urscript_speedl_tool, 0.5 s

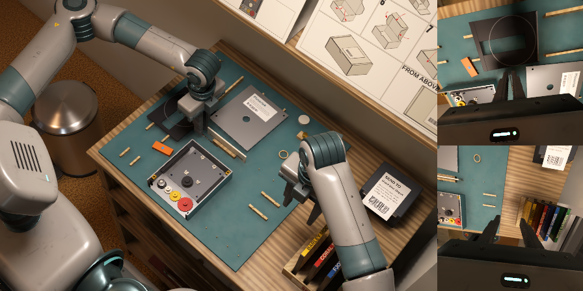R 218 1146 511, 0 100 0, 75 0 -66, 56. L -8 1293 820, 0 100 -1, 69 1 73, 11. Base. Camera 1331, 3 86 51, 100 -3 0

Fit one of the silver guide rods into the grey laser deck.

speedl(in_tool([0.000, 0.000, 0.000, 0.00, 0.00, 0.00]), a=5) # right
rq_move(143) # right
speedl(in_tool([0.000, 0.000, 0.025, 0.00, 0.00, 0.00]), a=5) # left
rq_move(234) # left
set_base([0.000, 0.000, 0.000])
